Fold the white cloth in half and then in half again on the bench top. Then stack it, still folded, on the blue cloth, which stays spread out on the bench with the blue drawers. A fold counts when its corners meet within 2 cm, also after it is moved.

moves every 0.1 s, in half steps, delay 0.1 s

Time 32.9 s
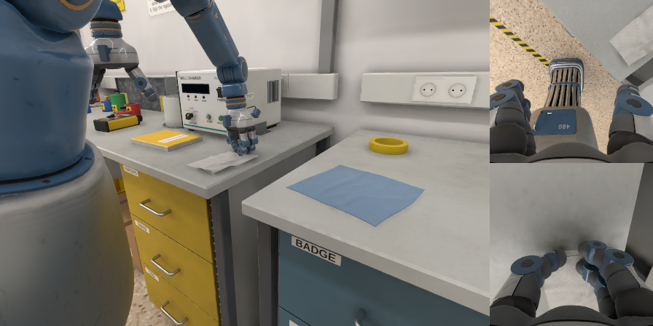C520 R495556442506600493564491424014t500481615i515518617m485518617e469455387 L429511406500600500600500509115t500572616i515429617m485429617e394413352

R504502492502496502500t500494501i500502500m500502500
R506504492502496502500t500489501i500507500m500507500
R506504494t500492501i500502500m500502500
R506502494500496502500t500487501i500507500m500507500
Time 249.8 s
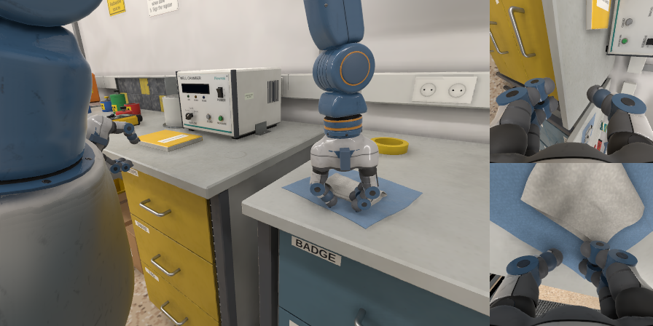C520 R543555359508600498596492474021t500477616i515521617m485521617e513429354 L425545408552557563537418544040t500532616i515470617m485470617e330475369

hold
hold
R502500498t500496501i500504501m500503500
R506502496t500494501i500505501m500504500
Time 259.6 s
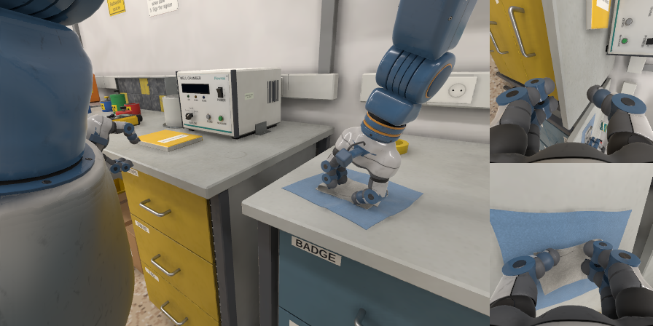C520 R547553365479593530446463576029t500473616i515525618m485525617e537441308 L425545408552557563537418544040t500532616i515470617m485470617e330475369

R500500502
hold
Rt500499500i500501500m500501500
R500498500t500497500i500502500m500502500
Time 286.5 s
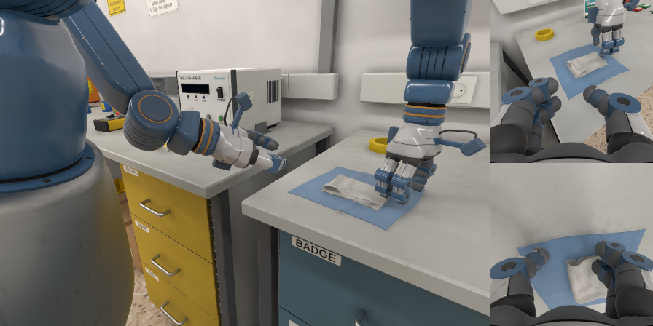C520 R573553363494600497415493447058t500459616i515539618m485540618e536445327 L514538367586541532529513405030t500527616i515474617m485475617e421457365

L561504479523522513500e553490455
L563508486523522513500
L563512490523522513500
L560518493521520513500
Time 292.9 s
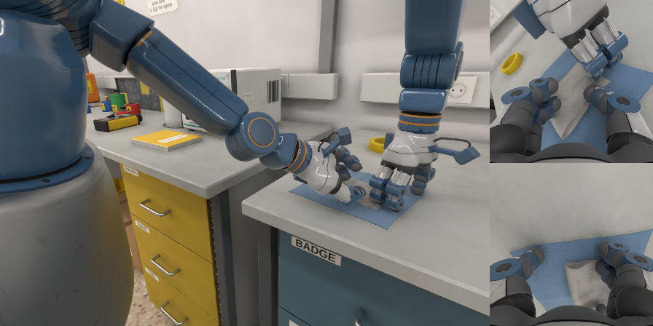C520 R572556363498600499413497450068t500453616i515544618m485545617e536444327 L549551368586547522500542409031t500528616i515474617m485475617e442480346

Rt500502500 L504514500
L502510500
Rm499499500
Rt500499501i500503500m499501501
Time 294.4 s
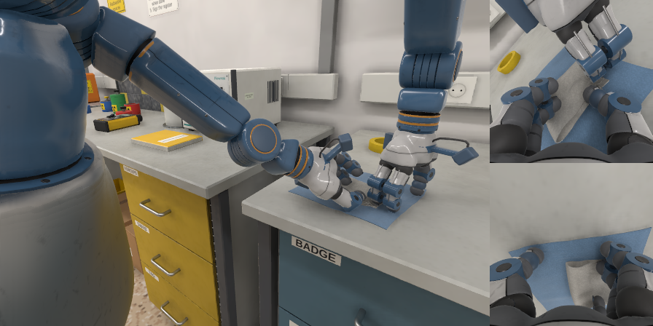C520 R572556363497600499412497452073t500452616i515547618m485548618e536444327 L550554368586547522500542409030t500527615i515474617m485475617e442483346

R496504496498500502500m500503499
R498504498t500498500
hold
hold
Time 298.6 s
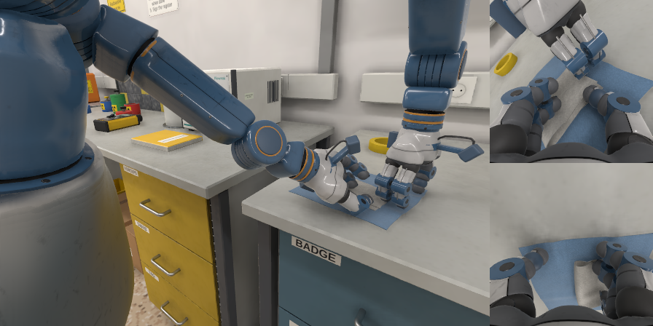C520 R575556365497600499415497447061t500457616i515541617m485541617e537447328 L551554365586547521500541409030t500527616i515474617m485475617e443483343

R496500498t500496500
hold
hold
hold
L500494500
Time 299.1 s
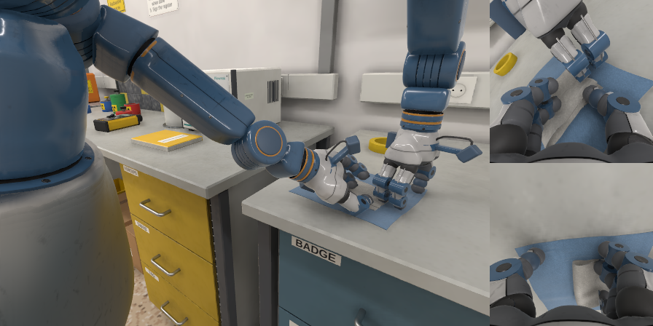C520 R574556365497600499415497448067t500454616i515543617m485543617e537446328 L551554365586547521500541409029t500526616i515474617m485475617e443483343

L500490500
Rt500500501 L498484504
L497484510
Rt500501500 L497488516
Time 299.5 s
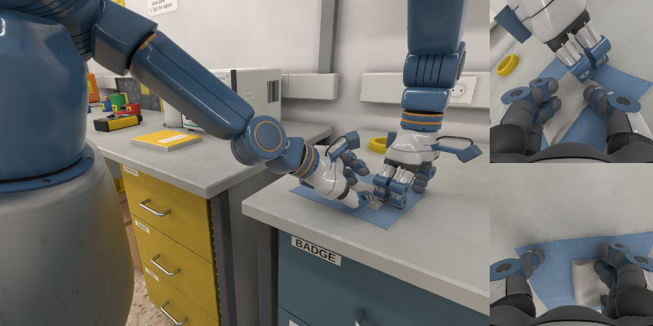C520 R574556365497600499415497448067t500454616i515543617m485543617e537446328 L551552366586547521500541409030t500527616i515474617m485475617e443480344

Rt500501500 L499492520
L499496514
hold
Rt500501500
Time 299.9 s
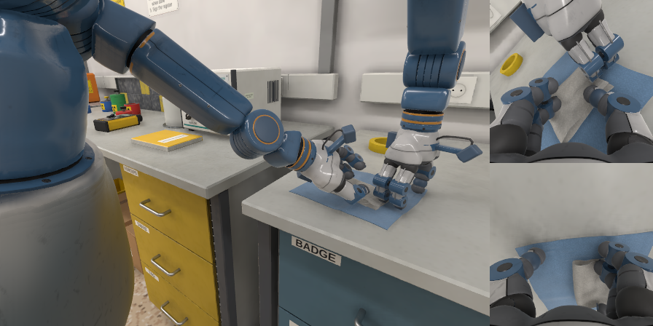C520 R574556365497600499415497448067t500454616i515543617m485543617e537446328 L551551369586547521500541409030t500527616i515474617m485475617e442480346

hold
L502500500
L506500502
Rt500501500 L508502504
L508506504
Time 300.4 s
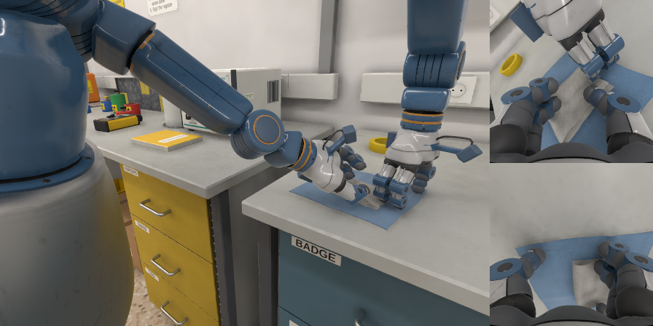C520 R574556365497600499415497448066t500455616i515543617m485543617e537446328 L552551369586547521500541409030t500527616i515474617m485475617e442482345

L504510504
L502510502
L500508500
L496504498
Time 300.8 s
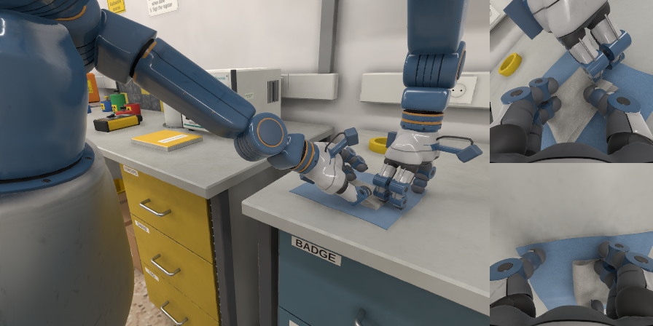C520 R574556365497600499415497448066t500455616i515543617m485543617e537446328 L552553370586547521500541409030t500527616i515474617m485475617e442485344

hold
L494498500
L494500498
L496500498
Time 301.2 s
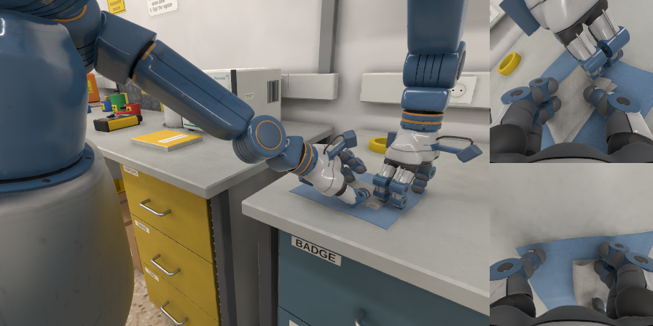C520 R574556365497600499415497448066t500455616i515543617m485543617e537446328 L551553369586547521500541409030t500527616i515474617m485475617e442484345

hold
hold
hold
R498500500500502498500t500498499i500503500m500503500 L498500500
R496500498 L494500500
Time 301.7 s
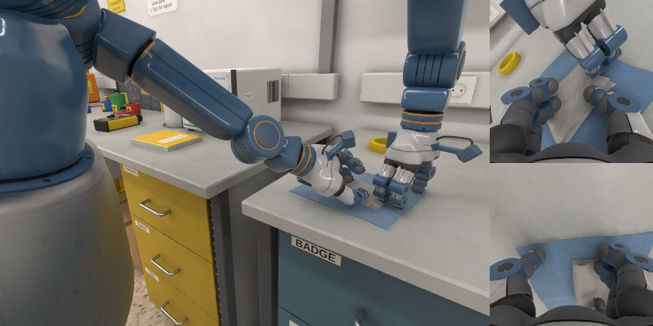C520 R574556365497600499415497448066t500455616i515543617m485543617e537446328 L551553369586547521500541409030t500527616i515474617m485475617e442484345

R496500498500502500500t500497499 L494500500
Rt500498500 L494498500
hold
R500500500t500500501
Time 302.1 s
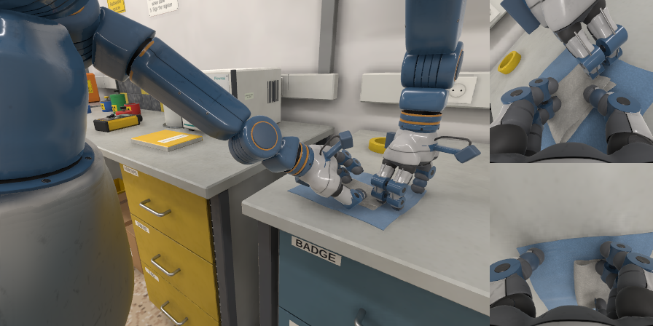C520 R574556364498600499414497449071t500453615i515546617m485546617e536445328 L550553369586547521500541409030t500527616i515474617m485475617e441482346

hold
hold
R500500500498502502500
R500502500496504506500
L500502500
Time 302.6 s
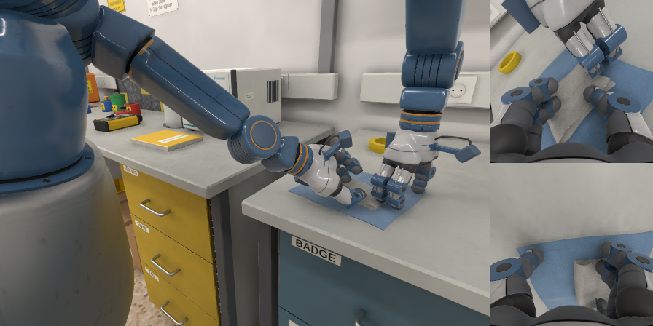C520 R574555365496600497413495450071t500453616i515546617m485546617e537446328 L550553369586547521500541409030t500527616i515474617m485475617e441482346

R498504498t500497500i500502500m500502500
R496504498 L498500498
R496504498498502502500t500497500m500502500 L496498498
R498504498t500497500 L494500500
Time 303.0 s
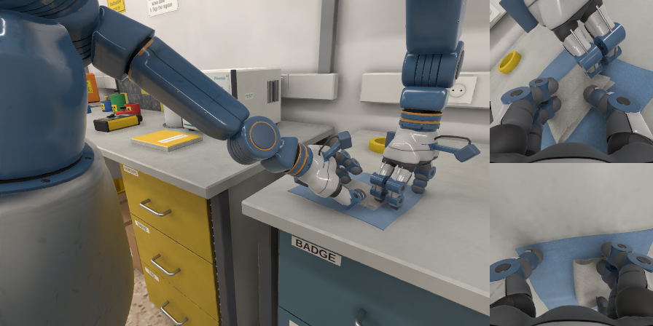C520 R573555364496600497413495451074t500451616i515547617m485547617e536446328 L549553369586547521500541409030t500527616i515474617m485475617e441482347

hold
L498500500
hold
hold
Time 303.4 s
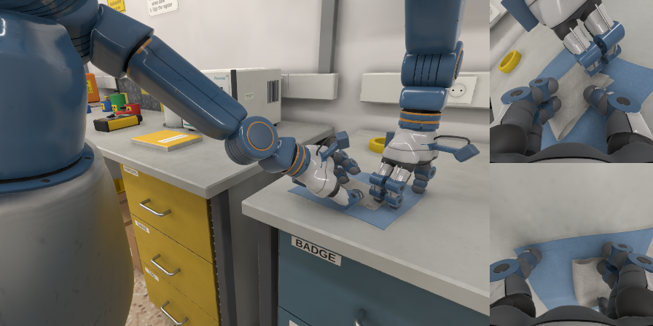C520 R573555364496600497413495451076t500449616i515548617m485548617e536446328 L548553369586547521500541409030t500527616i515474617m485475617e441481347

R498504500502500498500
Rt500498500i500502500m500502500
R496504498502502500500t500498500 L498500500
R496504500502504500500t500498500i500502500 L496500502
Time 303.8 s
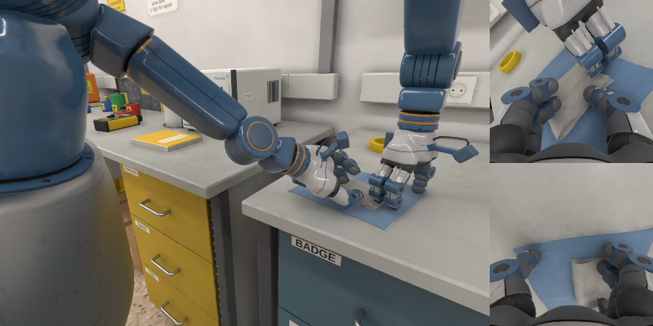C520 R573556364497600498413497451078t500448616i515548617m485548617e536445328 L548553369586547521500541409030t500527616i515474617m485475617e441481347

R498504500500504500500m500502500 L496500504
L498500504
Rm500502500
hold
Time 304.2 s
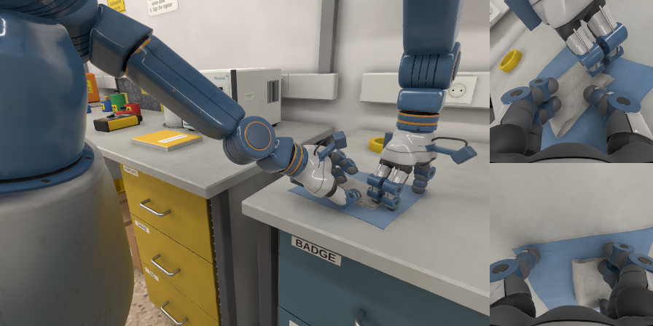C520 R572556364497600499412497453079t500448616i515549617m485549617e536445328 L548553369586547521500541409030t500527616i515474617m485475617e440481348

hold
R498496500m500502500
R500490500t500500501
R502482500
R504476502t500501500m500499500 L498498500
R512468509m500499500 L498492500t500499500
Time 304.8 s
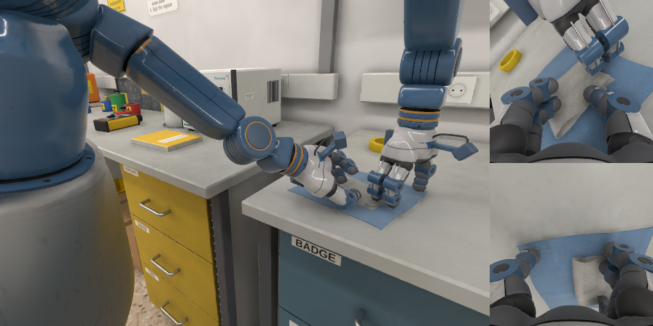C520 R573553364497600498412497453080t500447616i515549617m485551617e535443327 L548553370586547521500541409030t500527616i515474617m485475617e440481348

R523462515 L500488500
R533460522 L498486500
R539466526 L492486500
R535474524 L482486499
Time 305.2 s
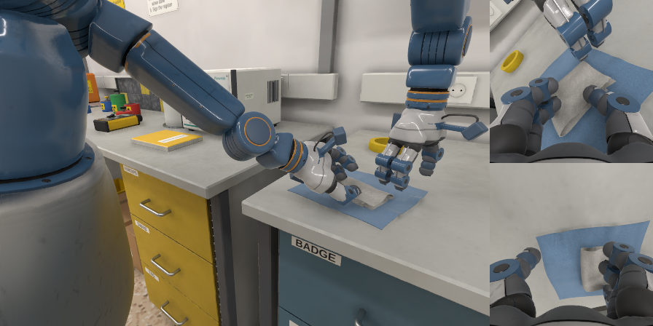C520 R578545368497600498412497453079t500448616i515549617m485550617e535443329 L547551370586547521500541409030t500527616i515474617m485475617e440478349

R527482518 L476490499
R516492509 L482494499
L494498500
hold
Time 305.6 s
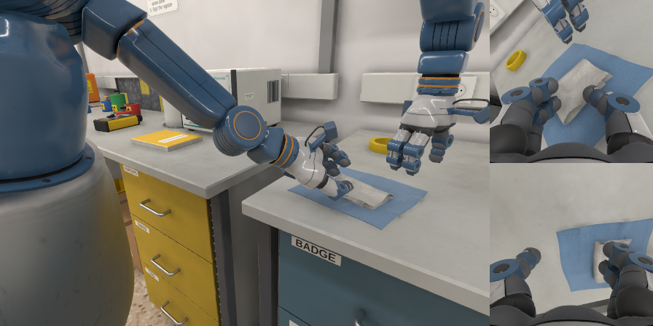C520 R583542372497600498412496453079t500448616i515549617m485550617e536446330 L543549369586547521500541409030t500527616i515474617m485475617e438474352

hold
hold
hold
Le489514513
Le481522521
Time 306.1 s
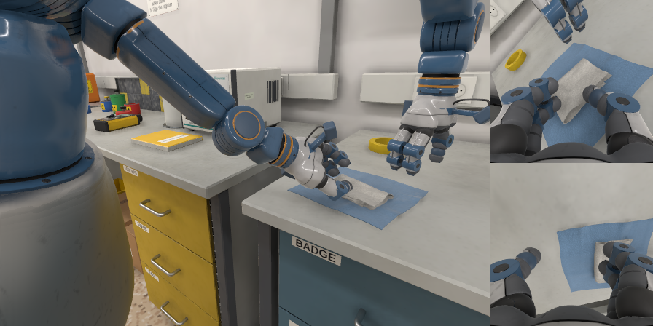C520 R583542371497600498412497453079t500448616i515549617m485550617e536445330 L544549369586547521500541409030t500527616i515474617m485475617e437475353

Le479522521
Lt500499500i500501500m500501500e485524517
L504504492500492500500t500498500
L513502483500482502500t500497499i500502499m500503499
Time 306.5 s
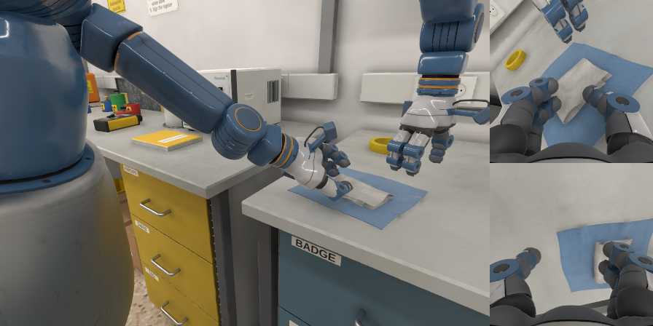C520 R583542372497600498412497453079t500448616i515549617m485550617e536445330 L544549369585547523502541409029t500526616i515475617m485475618e435479355

L515506477502478504500t500497500i500503500m500503500
L513506477502476504500t500499500i500501500m500501500
L511506481500476504500
L509506484500480504500
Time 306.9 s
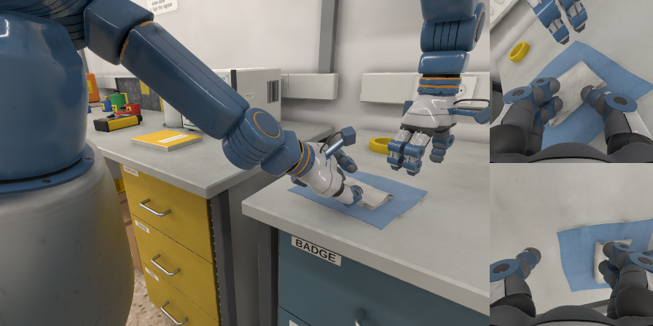C520 R583542371497600498412497453079t500448616i515549617m485550617e536445330 L547551364578549537516542411025t500524616i515476617m485477617e443476344

L507508490504488502500t500497499i500502499m500502499
L504512492506496502500t500498500i500503500m500503500
L504514496504498502500t500498499i500501499m500502499
L504514496504500502500t500497499i500503499m500503499
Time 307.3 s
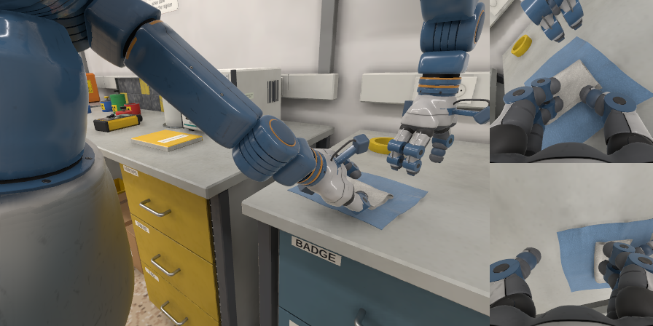C520 R583542371497600498412497453079t500448616i515549617m485550617e536445330 L548553363575550543521544413021t500522616i515478617m485478617e447478338

L502510496504500502500t500500501i500501500m500501500
Lt500499500m500501500
Lt500498499i500502500m500502500
Lt500501501i500501501m500500501
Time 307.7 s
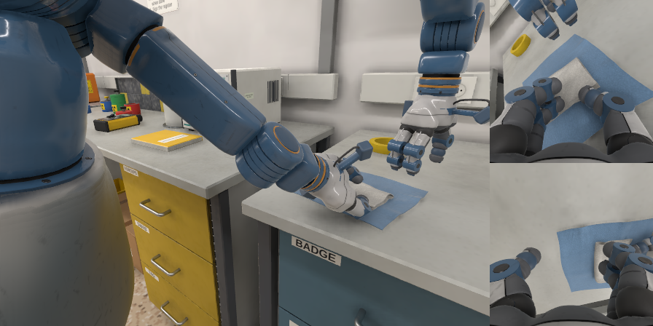C520 R583542371497600498412497453079t500448616i515549617m485550617e536445330 L548554362575550544520546414018t500520615i515480617m485480617e447479337

Lt500502501
L498500502494500498500
L496502504484498493500
L498504502486498493500
L498502502494498496500t500502501i500499500
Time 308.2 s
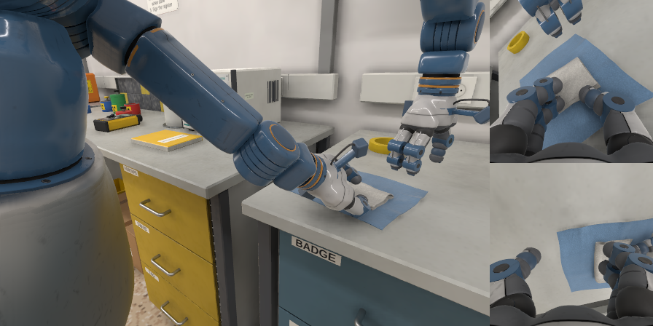C520 R583542372497600498412497453079t500448616i515549617m485550617e536445330 L548555363576550541523539411019t500521616i515480618m485479618e446480340

L498502500496496498500t500505501i500497500m500498500
L498502502496494498500t500503501i500499500m500499500
L498502502494494498500t500507500i500496500m500496500
L498502502494492498500t500507500
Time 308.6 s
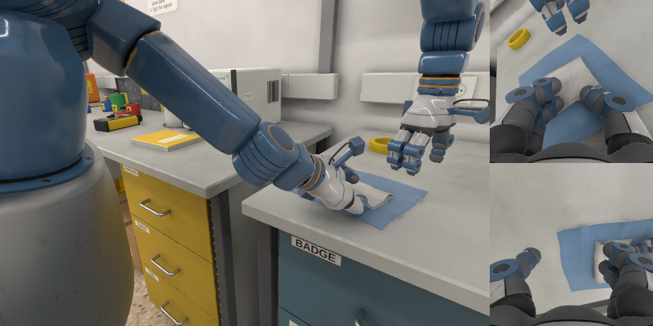C520 R583542371497600498412497453079t500448616i515549617m485550617e536445330 L548555363576550542527535410023t500523616i515478618m485478618e445480340

L498502502496494498500t500507500
Lt500506500
hold
hold
L500504500494500500500t500505501i500501500m500501500
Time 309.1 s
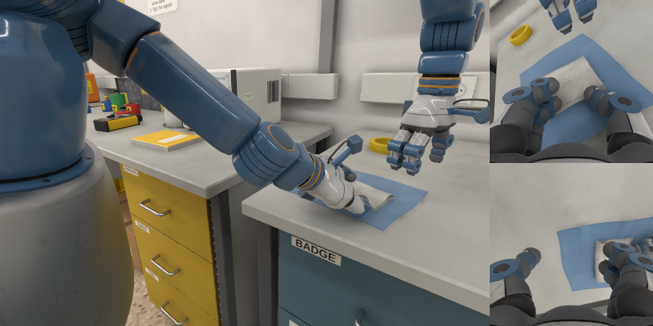C520 R583542371497600498412497453079t500448616i515549617m485550617e536445330 L547555364575550543530533411030t500528615i515475618m485476618e445480340

L498504500490500497500t500499500i500503499m500503499
L498504500t500497499i500505498m500505498
L500504498498500500500t500495499i500505498m500505498
L500504500498498500500t500497500i500502499m500502499
